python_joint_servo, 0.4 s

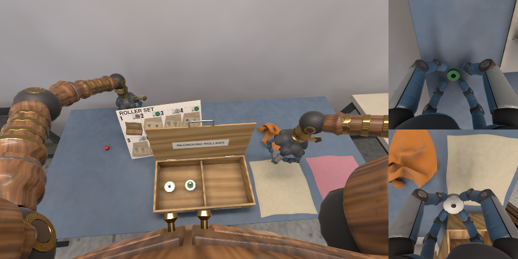R joints 83 95 -132 129 64 -56 -82, 400 -441 148, -1 0 -100, -71 71 0, 48, tips 0 -33 179, 35 0 178, 0 34 179, -33 1 179. L joints 33 73 -119 52 -86 57 -113, 797 349 18, 0 0 -100, -71 -71 0, 49, tips 0 35 179, 35 0 179, 0 -34 179, -35 0 179. Torso joints 495. Base. Camera 105 -6 924, 51 -3 -86, -7 -100 0
right.servo_j([1.443, 1.651, -2.300, 2.258, 1.121, -0.973, -1.431])
right.gripper.move(0.048)
right.move_thumb(0.000, -0.033, 0.179)
right.move_index(0.035, 0.000, 0.178)
right.move_middle(0.000, 0.034, 0.179)
right.move_ring(-0.033, 0.001, 0.179)
left.servo_j([0.578, 1.282, -2.080, 0.905, -1.494, 0.993, -1.974])
left.gripper.move(0.049)
left.move_thumb(0.000, 0.035, 0.179)
left.move_index(0.035, 0.000, 0.179)
left.move_middle(0.000, -0.034, 0.179)
left.move_ring(-0.035, 0.000, 0.179)
torso.move(0.495)
base.move(0.000, 0.000, 0.000)

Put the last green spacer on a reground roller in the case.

right.servo_j([1.443, 1.653, -2.299, 2.259, 1.123, -0.973, -1.431])
right.gripper.move(0.033)
right.move_thumb(0.000, -0.020, 0.173)
right.move_index(0.018, 0.000, 0.170)
right.move_middle(-0.001, 0.016, 0.171)
right.move_ring(-0.016, 0.000, 0.171)
left.servo_j([0.576, 1.280, -2.080, 0.900, -1.492, 0.993, -1.978])
left.gripper.move(0.033)
left.move_thumb(0.000, 0.026, 0.179)
left.move_index(0.026, 0.000, 0.179)
left.move_middle(0.000, -0.025, 0.179)
left.move_ring(-0.027, 0.000, 0.179)
